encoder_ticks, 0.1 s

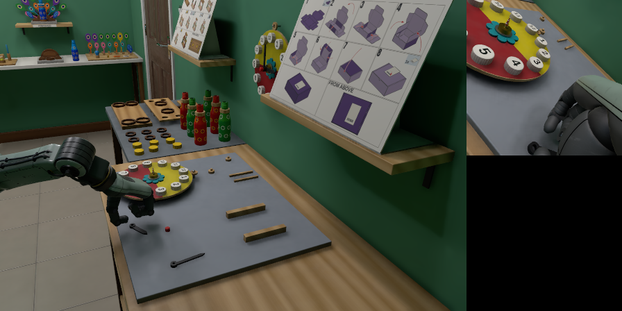R joints 74 -13 121 30 -85 -51, 281 -293 37, 0 0 -100, 94 -33 0, 12, tips 22 34 128, 24 78 130, 8 52 90, -14 49 80. Torso joints 666. Base. Camera -303 -932 610, 79 45 -42, 51 -86 2
2889,1902,3426,2385,1076,1469,12,22,34,128,24,78,130,8,52,90,-14,49,80,666,0,0,2048

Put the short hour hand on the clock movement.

2887,1896,3400,2386,1104,1454,12,22,34,129,24,78,130,8,52,89,-14,49,80,666,0,0,2048
